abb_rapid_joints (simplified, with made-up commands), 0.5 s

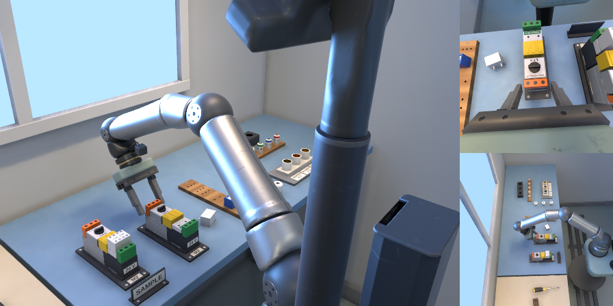R joints 22 53 26 68 -20 99 4, 554 -99 73, -58 0 -82, 0 100 0, 60. Torso joints 480. Base. Camera -223 510 698, 57 -70 -43, -76 -64 2
MoveAbsJ [22.5,52.7,25.6,68.3,-20.2,98.9,3.6], v10, fine, tool0;
g_MoveTo 59.5;
Set_torso [480.4];
Set_base [0.0,0.0,0.0];

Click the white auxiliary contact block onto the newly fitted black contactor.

MoveAbsJ [25.8,46.6,27.1,72.0,-19.1,95.0,0.4], v80, fine, tool0;
Set_base [0.0,-0.1,0.0];
